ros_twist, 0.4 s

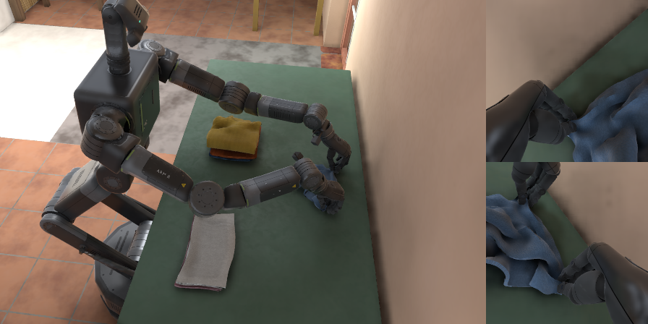R 688 -96 822, -1 2 -100, 90 44 0, 0, tips 16 39 125, 21 53 126, 2 51 126, -13 47 121, -28 49 109. L 727 87 821, -1 -5 -100, -99 14 0, 0, tips 15 -38 125, 22 -52 126, 3 -49 126, -12 -47 122, -28 -49 110. Base. Camera 513 -1055 1878, -8 73 -68, 99 13 2

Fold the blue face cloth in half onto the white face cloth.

right_twist: {linear: {x: -0.014, y: -0.010, z: 0.102}, angular: {x: -0.04, y: -0.02, z: 0.21}}
right_gripper: {position: 0.000}
right_thumb: {thumb_x: 0.000, thumb_y: 0.000, thumb_z: 0.000}
right_index: {index_x: 0.000, index_y: -0.003, index_z: -0.002}
right_middle: {middle_x: 0.000, middle_y: 0.000, middle_z: 0.000}
right_ring: {ring_x: 0.000, ring_y: 0.000, ring_z: 0.000}
right_little: {little_x: 0.000, little_y: 0.000, little_z: 0.000}
left_twist: {linear: {x: -0.038, y: 0.003, z: 0.103}, angular: {x: 0.04, y: -0.01, z: 0.00}}
left_gripper: {position: 0.000}
left_thumb: {thumb_x: 0.000, thumb_y: 0.000, thumb_z: 0.000}
left_index: {index_x: 0.000, index_y: 0.000, index_z: 0.000}
left_middle: {middle_x: 0.000, middle_y: 0.000, middle_z: 0.000}
left_ring: {ring_x: 0.000, ring_y: 0.000, ring_z: 0.000}
left_little: {little_x: 0.000, little_y: 0.000, little_z: 0.000}
cmd_vel: {linear: {x: 0.000, y: 0.000}, angular: {z: 0.000}}
